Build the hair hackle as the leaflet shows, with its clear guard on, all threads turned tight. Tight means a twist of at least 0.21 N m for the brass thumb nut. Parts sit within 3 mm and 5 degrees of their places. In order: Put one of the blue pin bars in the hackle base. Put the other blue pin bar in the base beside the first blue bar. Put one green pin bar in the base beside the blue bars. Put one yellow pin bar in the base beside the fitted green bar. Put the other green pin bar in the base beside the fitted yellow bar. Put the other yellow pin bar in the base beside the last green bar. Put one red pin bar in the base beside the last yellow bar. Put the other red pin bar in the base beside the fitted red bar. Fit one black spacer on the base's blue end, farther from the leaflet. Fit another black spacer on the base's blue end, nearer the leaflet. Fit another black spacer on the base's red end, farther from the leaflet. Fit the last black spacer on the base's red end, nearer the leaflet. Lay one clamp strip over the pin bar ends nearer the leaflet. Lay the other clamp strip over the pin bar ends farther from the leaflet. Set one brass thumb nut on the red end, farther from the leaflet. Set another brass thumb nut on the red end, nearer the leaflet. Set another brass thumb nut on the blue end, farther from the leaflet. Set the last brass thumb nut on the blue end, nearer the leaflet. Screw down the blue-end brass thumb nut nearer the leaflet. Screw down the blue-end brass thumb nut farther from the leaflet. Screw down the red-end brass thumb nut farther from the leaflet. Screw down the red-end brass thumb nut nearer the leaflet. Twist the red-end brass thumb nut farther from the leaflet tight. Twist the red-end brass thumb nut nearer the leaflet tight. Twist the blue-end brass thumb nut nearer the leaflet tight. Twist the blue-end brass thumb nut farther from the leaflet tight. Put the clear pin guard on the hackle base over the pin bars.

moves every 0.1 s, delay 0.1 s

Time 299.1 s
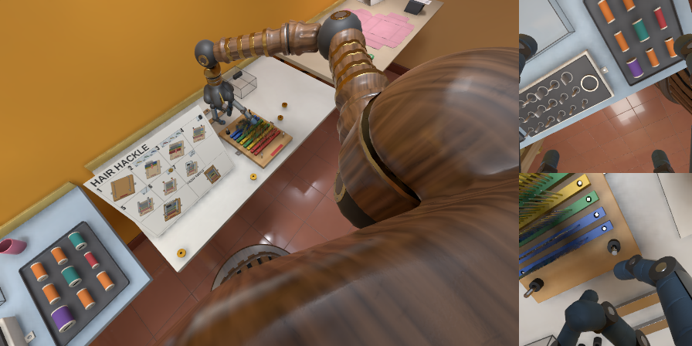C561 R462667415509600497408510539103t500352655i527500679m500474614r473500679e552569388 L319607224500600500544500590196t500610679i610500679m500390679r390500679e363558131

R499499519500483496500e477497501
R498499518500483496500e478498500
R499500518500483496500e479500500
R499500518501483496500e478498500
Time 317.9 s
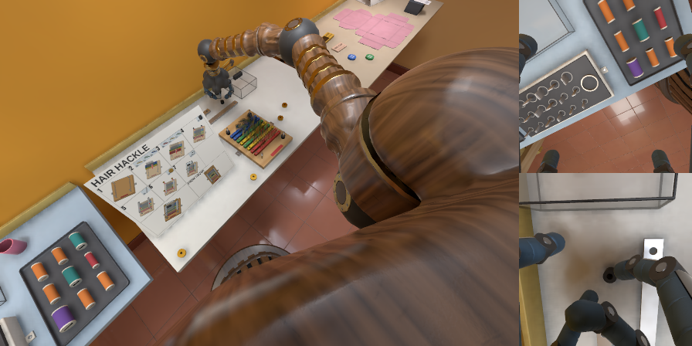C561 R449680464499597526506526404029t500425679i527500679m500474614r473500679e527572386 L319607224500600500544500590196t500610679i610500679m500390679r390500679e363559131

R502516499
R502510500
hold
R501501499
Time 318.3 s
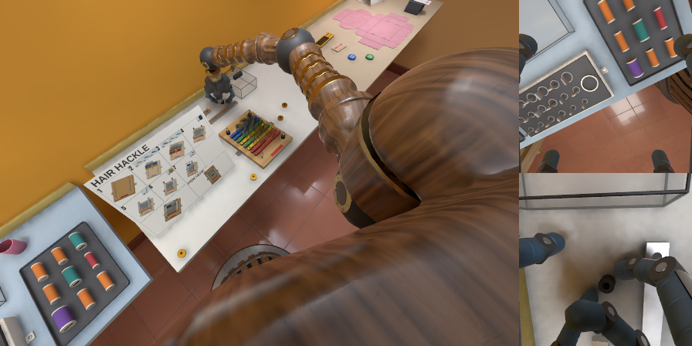C561 R449686464499597526506526404029t500425679i527500679m500474614r473500679e526578385 L319607224500600500544500590196t500610679i610500679m500390679r390500679e363559131

Rr499499500
Ri501500500
Ri493500500r507500500
hold
hold
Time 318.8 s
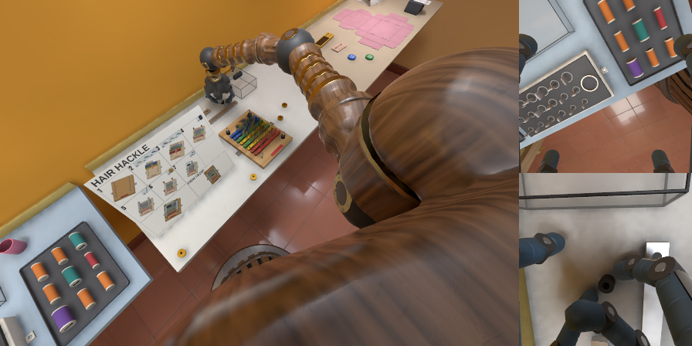C561 R449686464499597526506526404029t500425679i525500679m500474614r475499679e526578386 L319607224500600500544500590196t500610679i610500679m500390679r390500679e363559131

Ri500501501r500500501
Ri503501502r495500502
Ri505501503r493500503
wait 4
R502501499
R502500499
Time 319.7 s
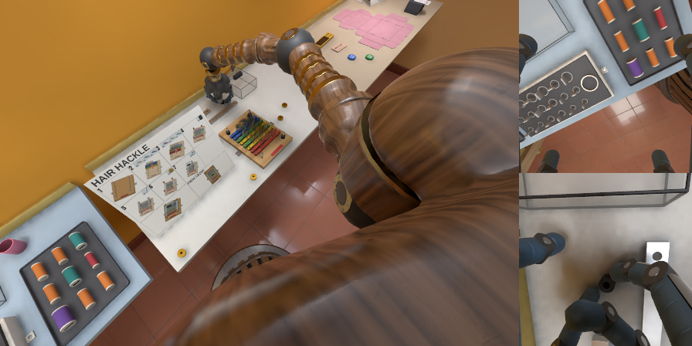C561 R449686464499597526506526404029t500425679i521500680m500474614r477499680e526578386 L319607224500600500544500590196t500610679i610500679m500390679r390500679e363559131

hold
hold
Ri494500498r509501498
Ri489501496r509502498
Rr508503499
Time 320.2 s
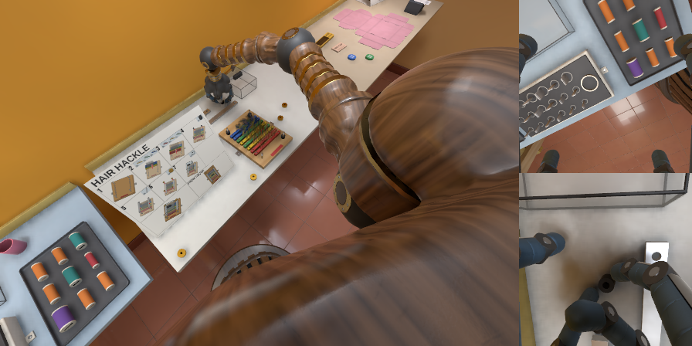C561 R449686464499597526506526404029t500425679i522500681m500474614r476499681e526577386 L319607224500600500544500590196t500610679i610500679m500390679r390500679e363559131

Ri494500498r509503498
Rr510503497
Ri497499498r510503495
Ri496498497r508503495
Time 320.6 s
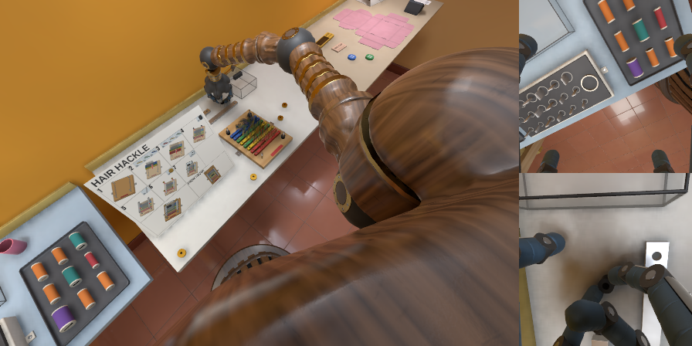C561 R449686464499597526506526404029t500425679i518501680m500474614r483500681e526577386 L319607224500600500544500590196t500610679i610500679m500390679r390500679e363559131

Rr503502497
Ri494498496r500500498
Ri492499495r498498499
Ri491501495r498496499
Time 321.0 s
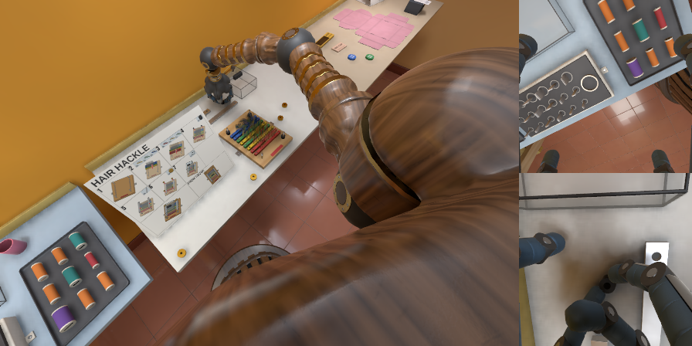C561 R449686464499597526506526404029t500425679i519499679m500474614r483502679e526577386 L319607224500600500544500590196t500610679i610500679m500390679r390500679e363559131

Ri491503496r500495499
Ri493504499r503496499
R501496500i496504501r508499498e495497499
R501491500
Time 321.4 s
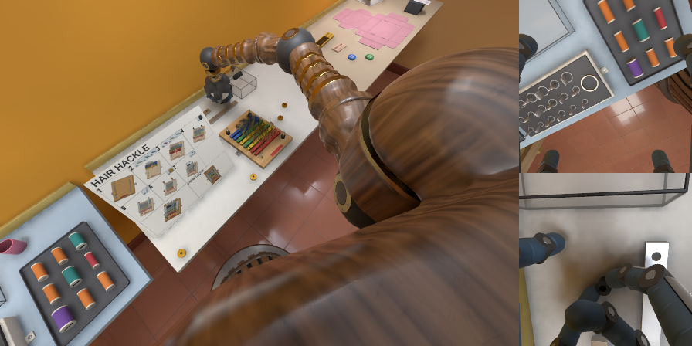C561 R449686464499597526506526404029t500425679i514501677m500474614r478497679e526578386 L319607224500600500544500590196t500610679i610500679m500390679r390500679e363559131

R501486499
R501482499
R502479500
R502480500
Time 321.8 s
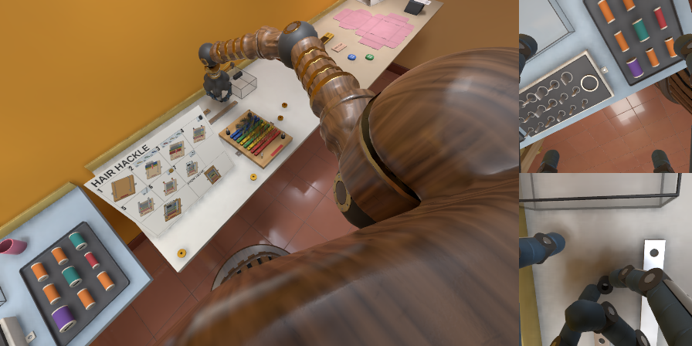C561 R449681464499597526506526404029t500425679i515504680m500474614r481496680e527573386 L319607224500600500544500590196t500610679i610500679m500390679r390500679e363559131

R501484500
R500489499
R501495499
hold
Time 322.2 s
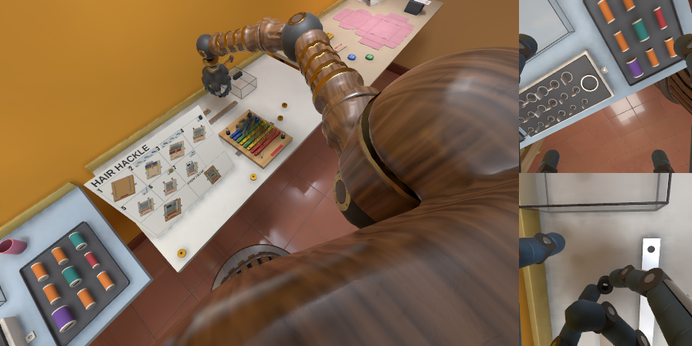C561 R449674464499597526506526404029t500425679i516504680m500474614r481496680e529569387 L319607224500600500544500590196t500610679i610500679m500390679r390500679e363559131

R502499500
hold
R501498499
R501493499e497495499
R502486499
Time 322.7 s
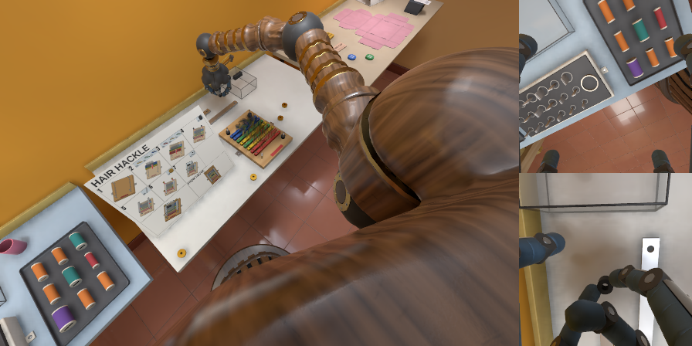C561 R449674464499597526506526404029t500425679i516504680m500474614r481496680e529569387 L319607224500600500544500590196t500610679i610500679m500390679r390500679e363559131

R503475498500499500500
R505468494500498500500
R511465484500496500500e521474502
R517469473499493500500e531471501
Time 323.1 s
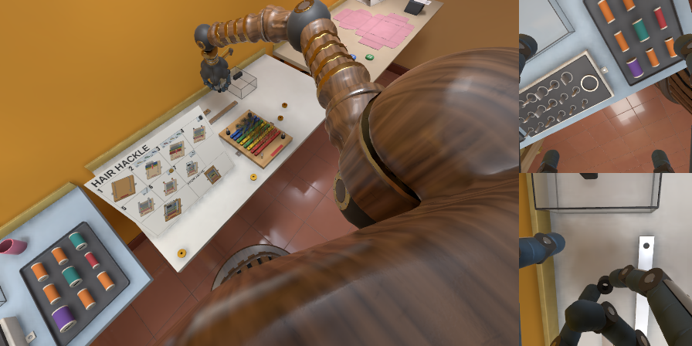C561 R450664463498596526507526404029t500425679i516504680m500474614r481496680e533562387 L319608224500600500544500590196t500610679i610500679m500390679r390500679e363559131

R523480464499491500500e538474499
R526492459499490500500e538481498
R527498457498490499500e537485496
R527500456498490499500e534487495
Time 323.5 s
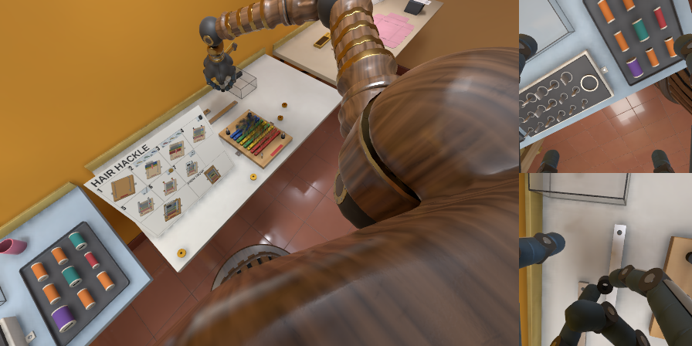C561 R459655448495596526519527406029t500425679i516504680m500474614r481496680e550549387 L319607224500600500544500590196t500610679i610500679m500390679r390500679e363559131

R527501456498489499500e533489494
R527501456498489499500e531489493
R527500456498489499500e529489492
R527500456499489499500e529490491
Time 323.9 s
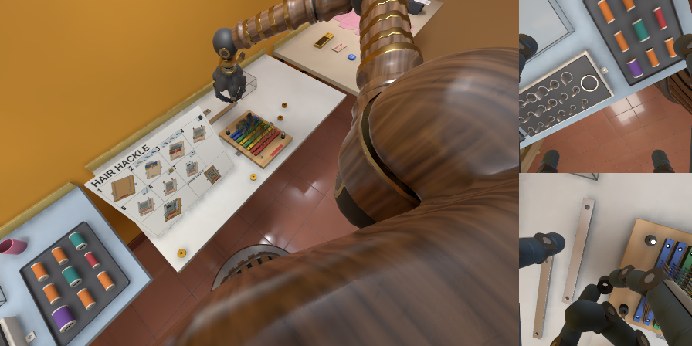C561 R470655429493597524535525410029t500425679i516504680m500474614r481496680e566542384 L319607224500600500544500590196t500610679i610500679m500390679r390500679e362559131

R527501456499489499500e526491491
R527501456498490499500e525490490
R526501457498490499500e526490489
R527500457499489499500e523492489
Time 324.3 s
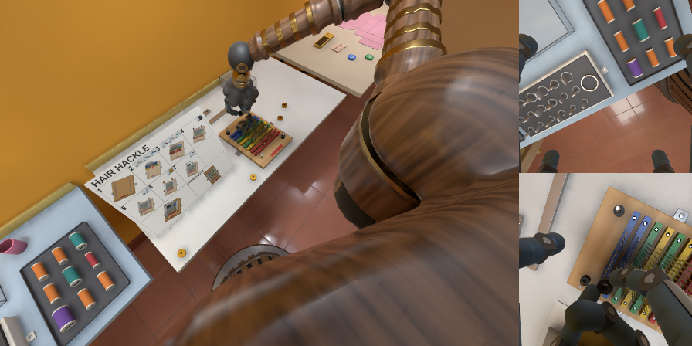C561 R481655409490597522549524417029t500425679i516504680m500474614r481496680e579536379 L319608224500600500544500590196t500610679i610500679m500390679r390500679e362559131

R527500456499489499500e523491488
R527501456499489499500e522491488
R526502457499490499500e521493488
R526503458499490499500e521495488
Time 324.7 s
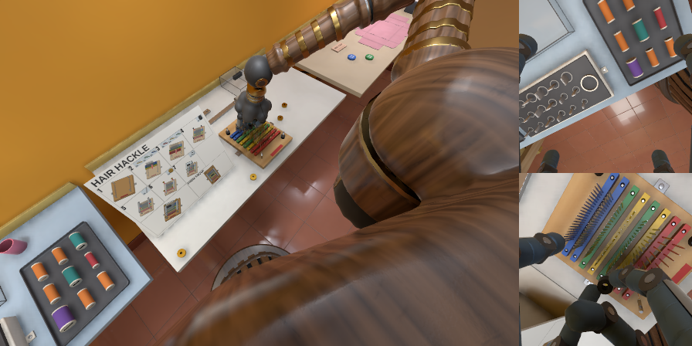C561 R493655390488597520563523426029t500425679i516504680m500474614r481496680e590532374 L319608224500600500544500590196t500610679i610500679m500390679r390500679e362559132

R524511460499490499500e518504492
R521519466499492499500e513513497
R513527480499495499500
R505530493
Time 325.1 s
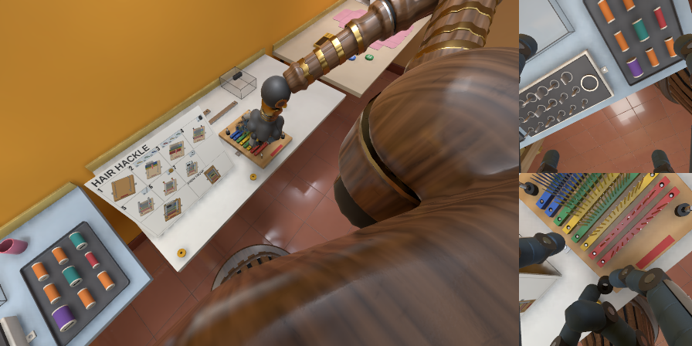C561 R502660373486597518574522436029t500425679i516504680m500474614r481496680e598534370 L318608224500600500544500590196t500610679i610500679m500390679r390500679e362559132

R501523499
R501514500
R501506499
hold
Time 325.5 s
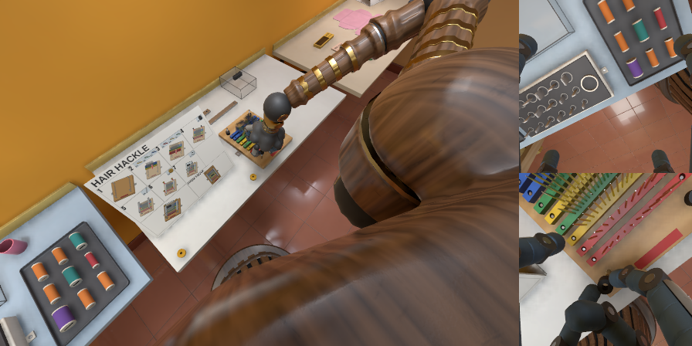C561 R504670371487598517575521437029t500425679i516504680m500474614r481496680e598543372 L318608224500600500544500590196t500610679i610500679m500390679r390500679e362559132

hold
hold
R500500500501500500500
R500501500502500499500
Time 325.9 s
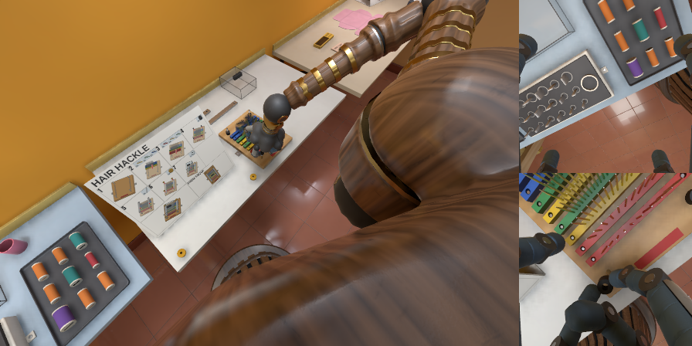C561 R503671371487598517575521437029t500425679i516504680m500474614r481496680e598544372 L318608224500600500544500590196t500610679i610500679m500390679r390500679e362559132

R500504500
R500507500
R501510500
R502512499
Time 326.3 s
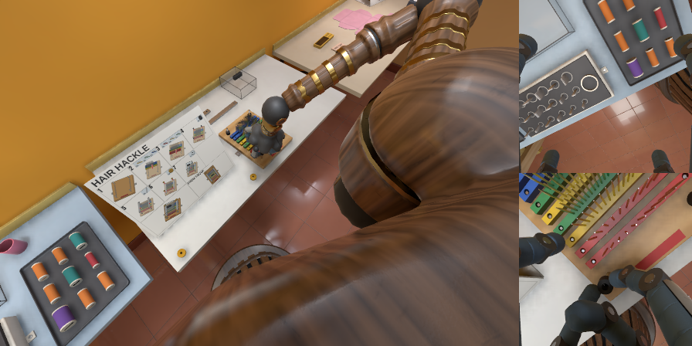C561 R503673371488597519575522437029t500425679i516504680m500474614r481496680e597546374 L318608224500600500544500590196t500610679i610500679m500390679r390500679e362559132

R501514499
R501514500
R501512500
R501509499
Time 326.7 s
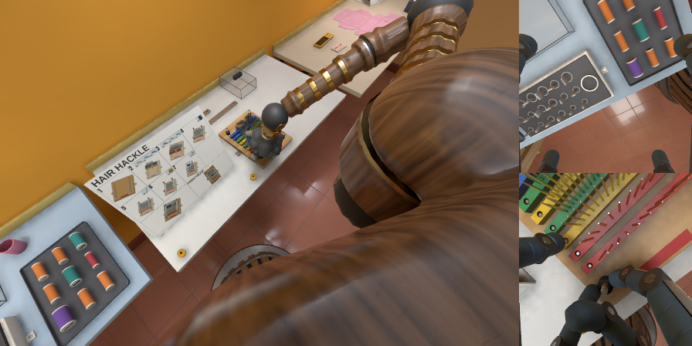C561 R503679371488597519575522437029t500425679i516504680m500474614r481496680e597552374 L318608224500600500544500590196t500610679i610500679m500390679r390500679e362559132

R501504500
hold
Ri506492501r502506499
Ri507489500r504510498
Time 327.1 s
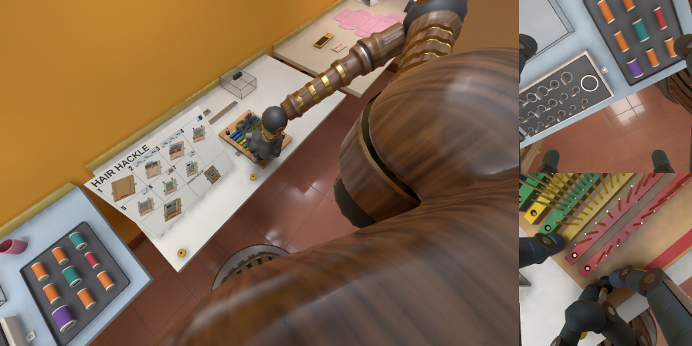C561 R503681371488597519575522437029t500425679i515504680m500474614r481496680e596554375 L318608224500600500544500590196t500610679i610500679m500390679r390500679e362559132

Ri507495500r493506500
Ri507503500r493501500
Ri506507501r493494500
Ri503506500r493489500
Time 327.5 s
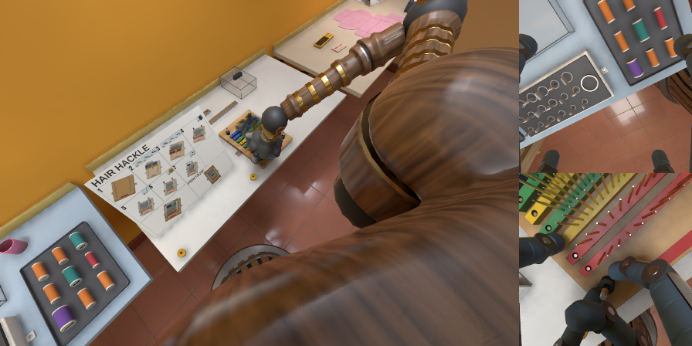C561 R503681371488597519575522437029t500425679i523498680m500474614r479502678e596554375 L318608224500600500544500590196t500610679i610500679m500390679r390500679e362559132

Rr491489501
Ri500501500r495496501
Ri501498499r499504501
Rr502508500
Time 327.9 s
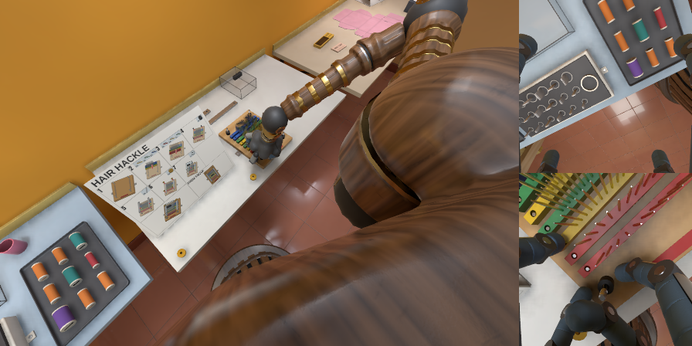C561 R503681371488597519575522437029t500425679i526503680m500474614r471491679e596554375 L318608224500600500544500590196t500610679i610500679m500390679r390500679e362559132

Ri501498499r503510499
Rr503511499
Rr503511499
hold
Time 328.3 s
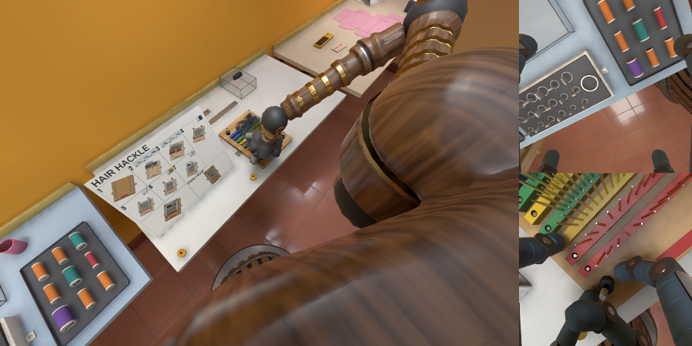C561 R503681371488597519575522437029t500425679i527501679m500474614r474501678e596554375 L318608224500600500544500590196t500610679i610500679m500390679r390500679e362559132

Rr499502501
Rr496494503
R501495499r492489504
R501488500r490489504
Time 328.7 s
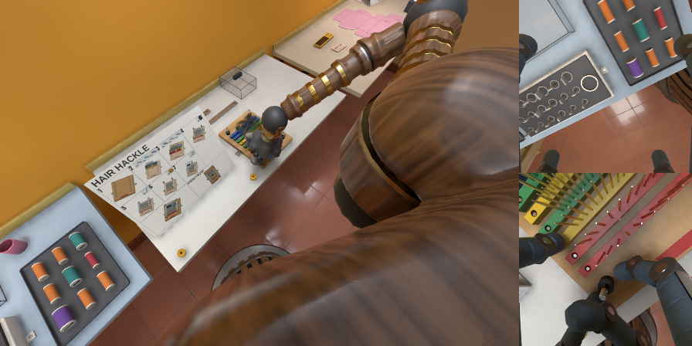C561 R503681371488597519575522437029t500425679i527501679m500474614r476506678e596554375 L318608224500600500544500590196t500610679i610500679m500390679r390500679e362559132

R501481500r496493501
R501477499r502501498
R501480499i501499500r504504498
R502487499r504504498
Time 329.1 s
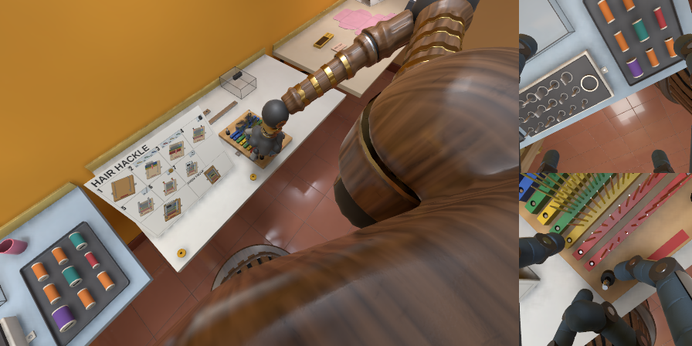C561 R503673371488597519575522437029t500425679i527501679m500474614r469496681e597546374 L318608224500600500544500590196t500610679i610500679m500390679r390500679e362559132

R501494500
R501498500
hold
hold
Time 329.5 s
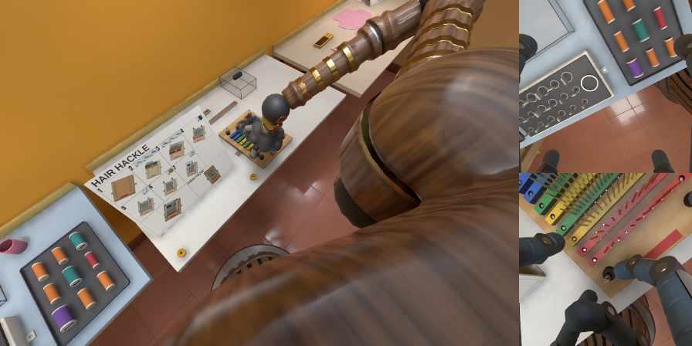C561 R503670371488597519575522437029t500425679i528500679m500474614r472499679e597543373 L318608224500600500544500590196t500610679i610500679m500390679r390500679e362559132

Rm500500501r499501500
Rt500495501i517500505m500508521r483501506
Rt500483503i556500507m500544558r444500507
Rt500476502i596500492m500592569r404500492
Rt500475500i595500478m500614547r405500478
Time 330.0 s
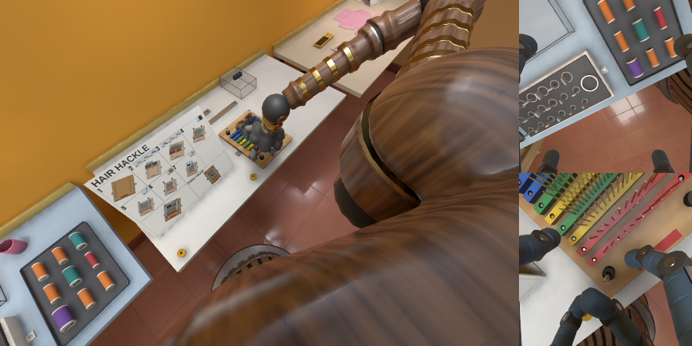C561 R503670371488597519575522437059t500414681i559500687m500492651r441500687e597543373 L318608224500600500544500590196t500610679i610500679m500390679r390500679e362559132

Rt500482497i562500476m500598513r438500476
Rt500490498i528500484m500560494r472500483
Rt500494498i514500489r491500493
Ri509500492r493500494
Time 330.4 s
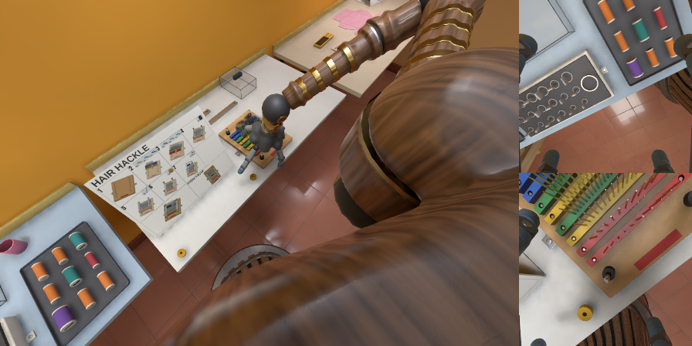C561 R503670371488597519575522437192t500392679i638500664m500604681r363500666e597543373 L318608224500600500544500590196t500610679i610500679m500390679r390500679e362559132

Rt500504500i505500495m500502498r495500495
Rt500520506i504500496m500483505r495500495
Rt500526507i500500499m500483505
Rt500526506i499500500m500483504r494500495
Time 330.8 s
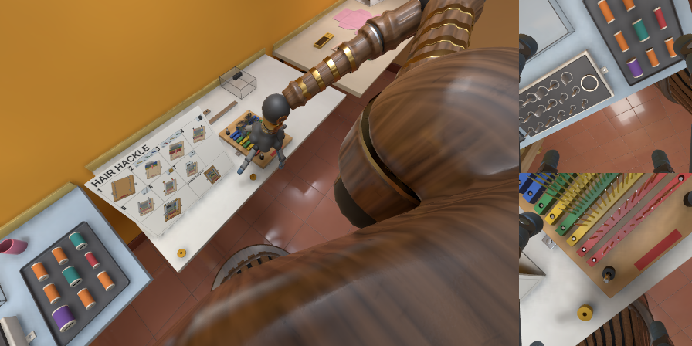C561 R503670371488597519575522437180t500402682i645500657m500601681r361500664e597543373 L318608224500600500544500590196t500610679i610500679m500390679r390500679e362559132

Rt500527504i498500501m500483503
Rt500527502i496500503m500483503
Rt500527500m500483502r495500495
Rt500527498i497500502m500483501r495500495
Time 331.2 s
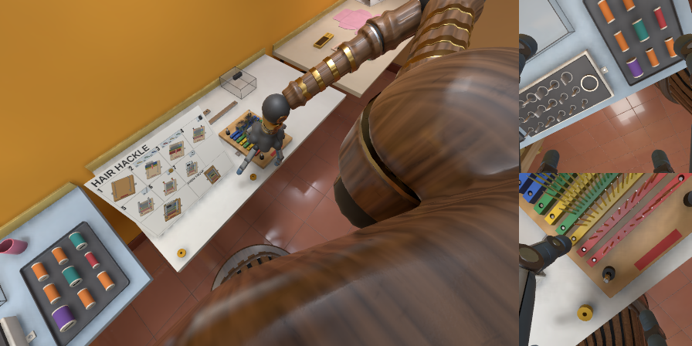C561 R503670371488597519575522437125t500436688i642500659m500581686r357500660e597543373 L318608224500600500544500590196t500610679i610500679m500390679r390500679e362559132

Rt500523496m500483500r495500495
Rt500518494m500483499
Rt500512494m500483498
Rt500508496m500483498r495500495
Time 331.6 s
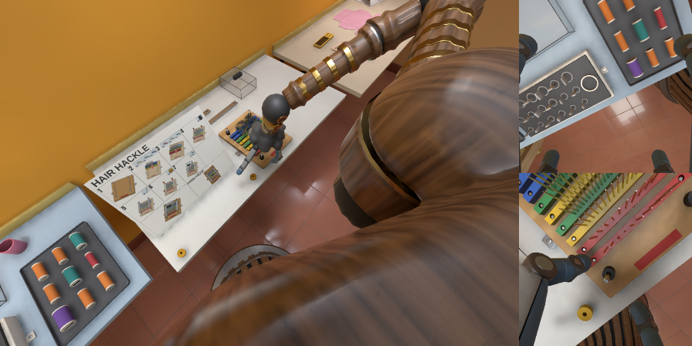C561 R503670371488597519575522437076t500465682i640500661m500560686r356500659e597543373 L318608224500600500544500590196t500610679i610500679m500390679r390500679e362559132

Rt500504498m500483497r495500495
R501499500t500492497i506500497m500491491r499500499
R501494499t500492490m500490485r499500499
R502487498500502500500t500497486m500491481
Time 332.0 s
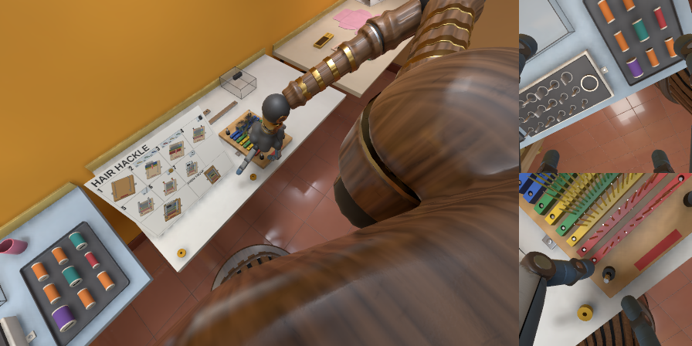C561 R503669371488597519575522437057t500466678i644500658m500542679r356500659e597543373 L318608224500600500544500590196t500610679i610500679m500390679r390500679e362559132

R507482495500506500500t500503487m500492487
R512481491500510499500t500508492m500491493
R515487487499514499500t500505499i499500501m500497500r498500498
R515494487499516500500t500495505i499500500m500498499
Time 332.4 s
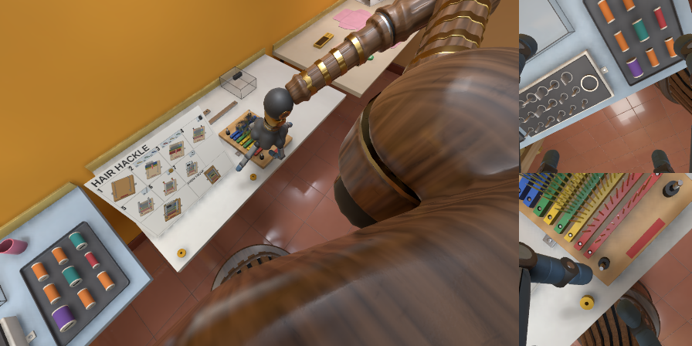C561 R507662368491598520567521429043t500469663i646500657m500531663r356500660e599538371 L318608224500600500544500590196t500610679i610500679m500390679r390500679e362559132

R512499491498517500500t500497500m500498499
R508500495498518499500t500499497i501500499r497500497
R503500501499518499500t500504496
R498500505499517500500t500504498m500499500
